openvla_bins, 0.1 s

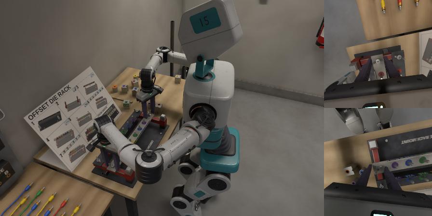R -73 33 1422, 2 78 63, -68 47 -56, 48. L -228 262 1145, 1 78 63, -90 -27 35, 48. Base. Camera 1004, -1 -77 -63

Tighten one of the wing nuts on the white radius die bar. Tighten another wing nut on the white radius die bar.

128 128 128 127 93 100 95 127 128 128 128 112 115 95 128 128 128
